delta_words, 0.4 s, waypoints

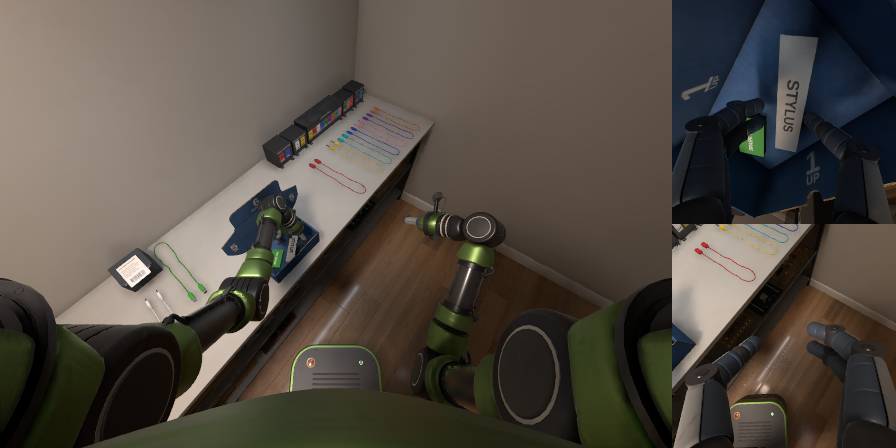R 270 645 426, 0 74 67, 100 -3 2, 50, tips 0 -34 146, 12 33 147, -12 33 146. L -190 899 466, -19 98 -6, 98 18 -8, 44, tips 0 31 146, 12 -30 146, -12 -30 147. Base. Head 0 58. Camera 1739, 0 85 53, 100 0 0

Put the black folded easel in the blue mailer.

R right 0 open 1t500500500i500500500m500501500 L up 77 near 15 tipaway 11 cw 2 tipleft 9 open 1t500501500i500500500m500500500 B500500500 E501500
